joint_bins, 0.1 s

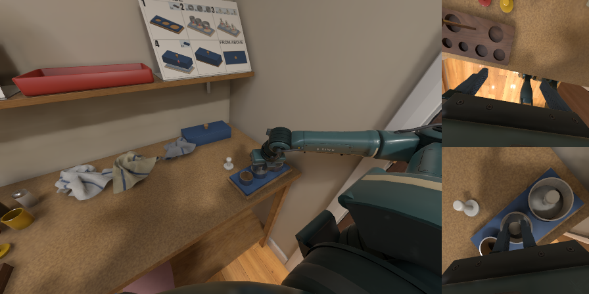R joints 97 89 -110 125 -121 68 -111, 401 -416 98, 39 -17 -91, -43 -90 -1, 23. L joints 124 69 -108 113 107 -98 44, 388 319 258, 0 0 -100, 0 -100 0, 110. Torso joints 334. Base. Head -32 36. Camera 104 -46 519, 69 -43 -58, -52 -85 0

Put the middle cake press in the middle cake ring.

128 128 128 128 128 128 128 46 128 128 128 128 128 128 128 255 128 128 128 128 128 128
